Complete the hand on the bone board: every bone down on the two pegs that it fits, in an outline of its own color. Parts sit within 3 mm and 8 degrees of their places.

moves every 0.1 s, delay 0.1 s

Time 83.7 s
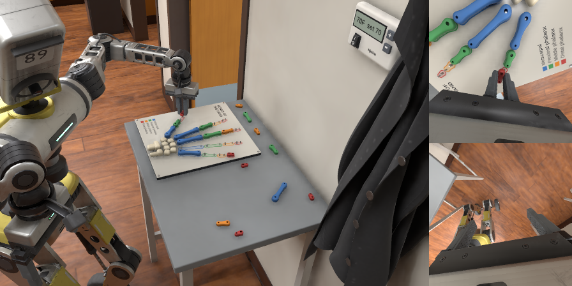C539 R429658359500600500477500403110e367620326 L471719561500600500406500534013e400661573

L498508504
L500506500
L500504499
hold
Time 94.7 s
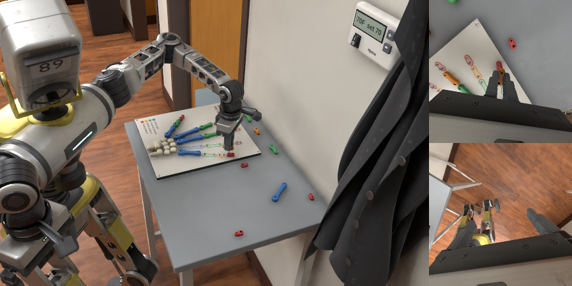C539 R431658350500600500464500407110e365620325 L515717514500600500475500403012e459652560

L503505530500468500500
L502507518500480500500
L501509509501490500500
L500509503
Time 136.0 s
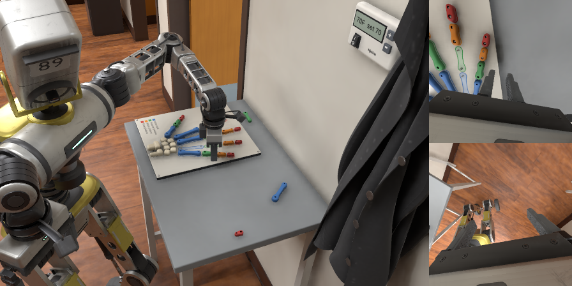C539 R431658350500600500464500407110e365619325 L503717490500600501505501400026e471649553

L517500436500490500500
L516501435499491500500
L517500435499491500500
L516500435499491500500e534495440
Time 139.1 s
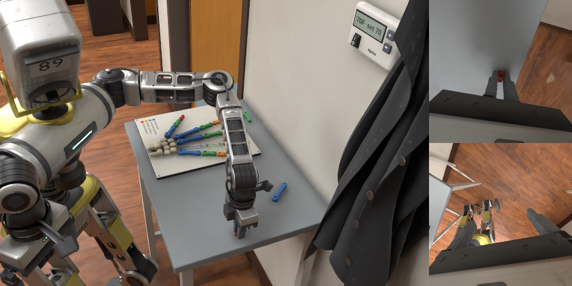C539 R431658350500600500464500407110e365619325 L520728428500600500535500406013e504651495

L500475501
L500474505500503500500
L499481513500509500500
L499488529500518500500
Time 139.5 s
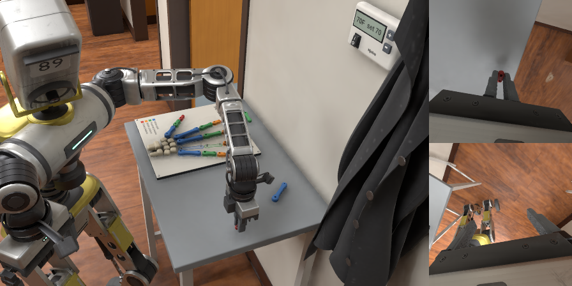C539 R431658349500600500464500407110e365619325 L520720430500600500532499405013e503647499

L498494545501528500500
L497497555501535500500
L496499560500538501500
L496501562500539501500e477500554
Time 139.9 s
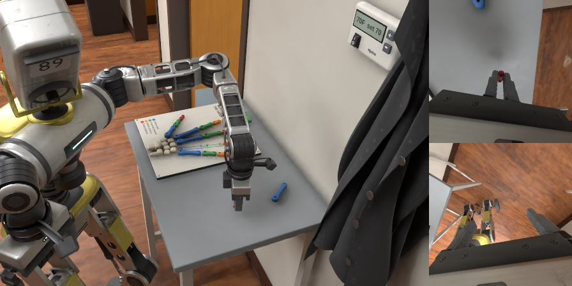C539 R431658350500600501464501407110e365619325 L519717450500600500488500401013e498646521

L497501562500539500500e472500552
L497500561500539500500e467501550
L496500561501540500500
L496500562501540500500
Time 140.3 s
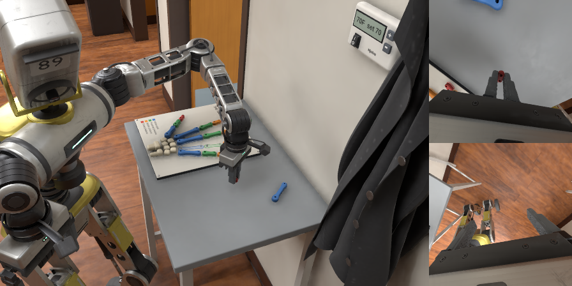C539 R431659350500600501464501407110e365619325 L517717477500600499435499424013e483647543

L497500562501540500500
L497500562500540500500
L497500562500540500500
L497500562501540500500
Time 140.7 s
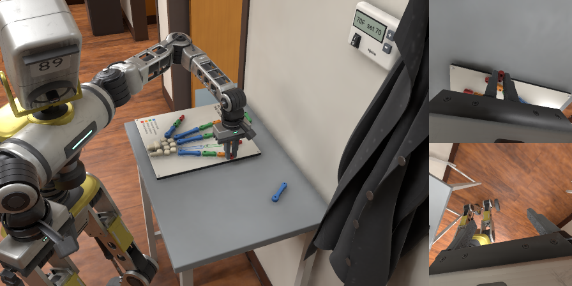C539 R431658350500600501464501407110e365619325 L515717504500600499404500474013e464651558

L496500562501540500500
L496500561500540500500
L496500561501540500500e468507509
L497500561501540500500e472507507
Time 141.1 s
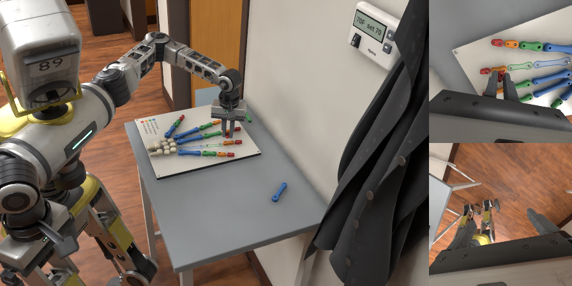C539 R431658350500600500464501407110e365619325 L513717531500600499405500532013e447654564

L497501559500538500500e479506504
L497503551501533500500e484503503
L498505540501527500500e492503501
L499507525501518500500e498502500
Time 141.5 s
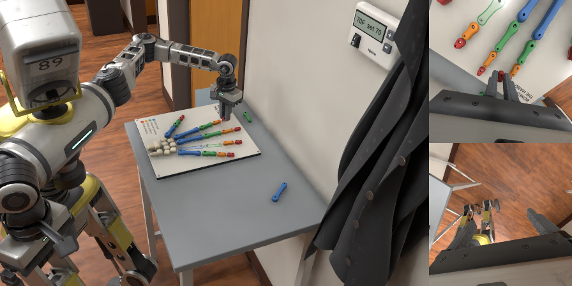C539 R431659350500600500464500407110e365619325 L511718555500600500434500575013e440656565

L500509513500509500500
L500508505
L500506501
L500503499
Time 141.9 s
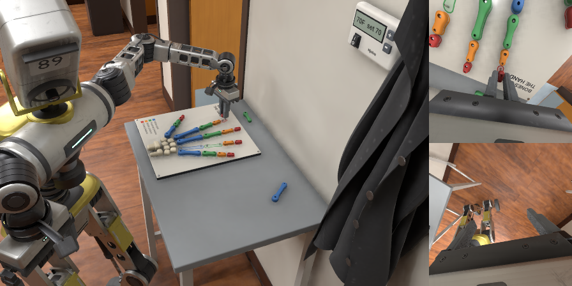C539 R431658350500600500464500407110e365619324 L511721560500600500444500583013e440655565

hold
hold
hold
L500501500
L500502499
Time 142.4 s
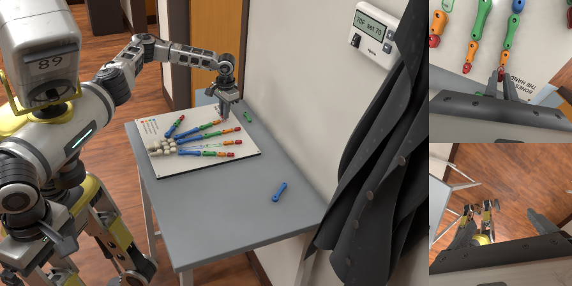C539 R431658350500600500464500407110e365619324 L511722560500600500444500583013e440655565

L500504499
L500505499
L500505500
L500505500
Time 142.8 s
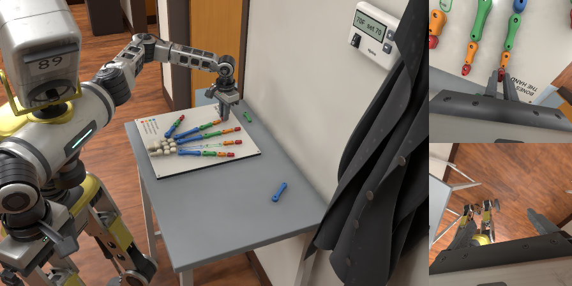C539 R431658350500600500464500407110e365619324 L511724560500600500444500583013e441655565

L500506500
L500505500
hold
hold
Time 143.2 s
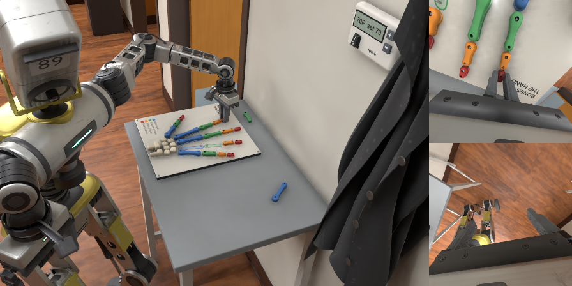C539 R431658350500600500464500407110e365619324 L511725560500600500444500583013e441655565

L500501500500500500510
L500501500500500500508
hold
hold
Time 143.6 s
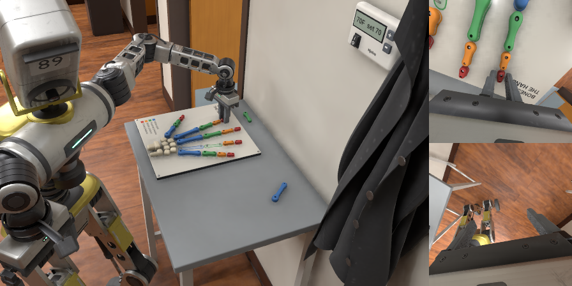C539 R431658350500600500464500407110e365619324 L511726560500600500444500583021e441655565

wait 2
L500490500
L500481500
L500481500500497499500
L501486500500491499500
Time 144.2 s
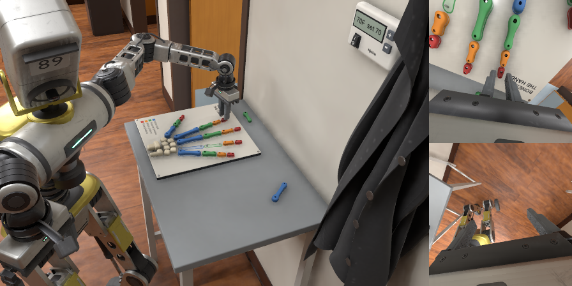C539 R431658350500600500464500407110e365619324 L511720560500600500442500582021e440655565

L504491501499479499500
L508495501498468498500e500502500
L514499503497460496500e505505499
L520500507498456495500
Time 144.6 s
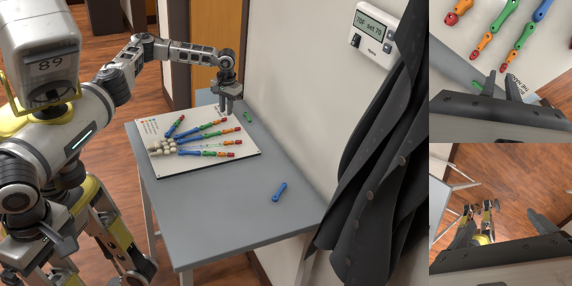C539 R431659350500600501464501407110e365619325 L515717561505600498413505549021e440656565

L529500511499455495500
L535501513499456496500
L535502513500462496500
L530504512501470496500
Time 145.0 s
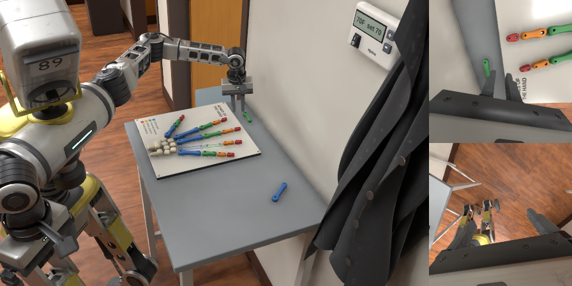C539 R431658350500600500464500407110e365619325 L529717566511599502401511488021e451653563

L520507509501481497500
L510508504500490499500
L504507502
L501505501
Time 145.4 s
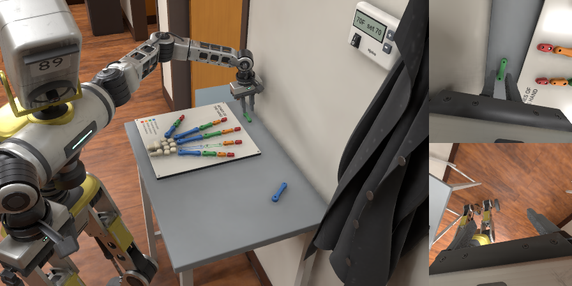C539 R431658350500600500464500407110e365619325 L534721569512599505406513469021e457652561

L500503499
hold
hold
hold
L500506500500500499500
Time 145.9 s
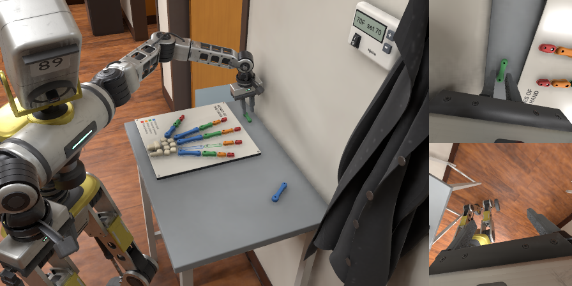C539 R431658350500600500464500407110e365619325 L534721568512599505406513469021e457652561

L500513500
L499515500
L500513500
L500509500
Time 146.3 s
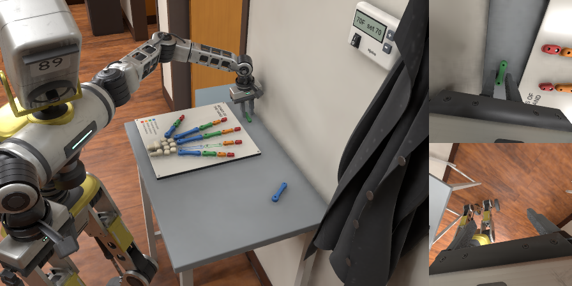C539 R431658350500600500464500407110e365619325 L534726568513599505406514469021e458652560

hold
L500501500
L500500500500500500479
hold
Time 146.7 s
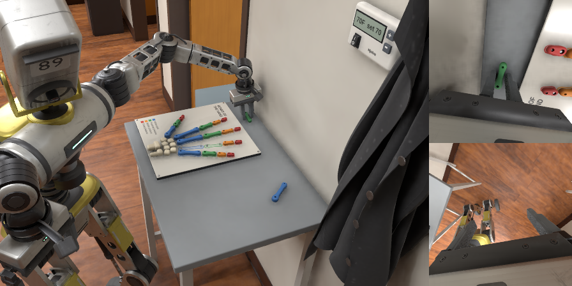C539 R431658350500600500464500407110e365619325 L534728568513599505406514469021e458652560

hold
L500501500
hold
hold
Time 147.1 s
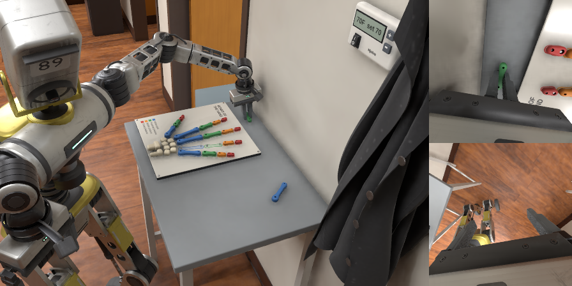C539 R431658350500600500464500407110e365619325 L534728568513599505406514469011e458652560

L500488500
L500476499500499500500
L497474496500496500500
L491481489500490501500
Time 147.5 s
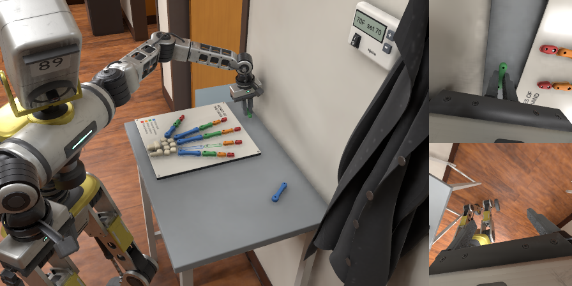C539 R431658350500600500464500407110e365619325 L534720567513599505407514467011e456652561

L481489475499477502500
L471494462498465503500e485506504
L465498454497458504500e486507504
L464500450496455504500e488506503
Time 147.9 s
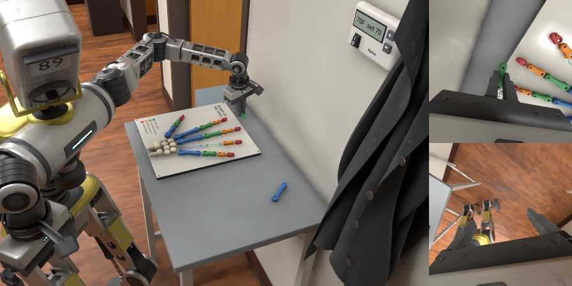C539 R431658350500600500464500407110e365619325 L523717553507600507431510428011e449654563

L462501449496454503500
L462500448495453502500
L465502452495457502500
L471505459495464501500
